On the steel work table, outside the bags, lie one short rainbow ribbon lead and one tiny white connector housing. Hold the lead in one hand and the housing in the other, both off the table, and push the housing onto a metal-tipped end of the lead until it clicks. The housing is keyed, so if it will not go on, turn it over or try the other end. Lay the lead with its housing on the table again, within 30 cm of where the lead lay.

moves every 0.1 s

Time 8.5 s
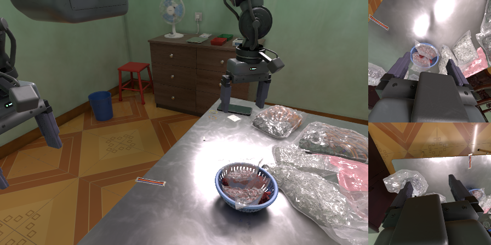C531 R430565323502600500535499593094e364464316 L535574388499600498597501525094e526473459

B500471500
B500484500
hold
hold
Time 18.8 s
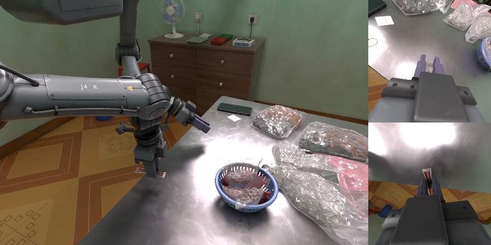C531 R472621378500599513475513404015e425529318 L518617433581557490499484401022e433566507

R507475507523506499500 L505472489476506495500
R508475508525506498500 L504473488475507496500e513492539
R509475509526506497500 L501475486474508498500
R510475511525507495500 L500476484474510500500
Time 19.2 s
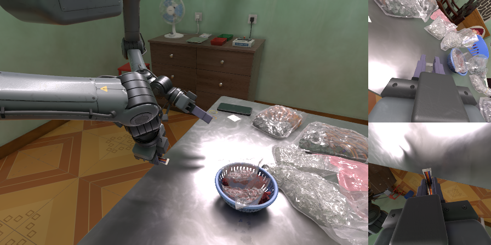C531 R476609382505588548468547418015e413525312 L520605427582544463489449415022e437563522

R511475511524507494500e476496493 L500477483474511502500
R512476512523507493500 L498478482475511504500
R514477513523508492500 L497479480476512506500
R515478514522509490500 L496481478478514509500
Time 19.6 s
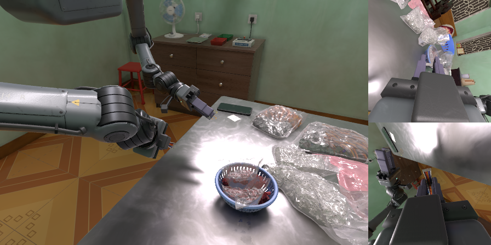C531 R481598387519564574466575443015e403525310 L519595419571528436480420443022e445559533

R516478515521510489500 L495482478480515511500
R518479516520511488500 L494484478482515512500
R519480517519512486500 L492485476483515513500
R519481519517513485500 L491487475485516515500
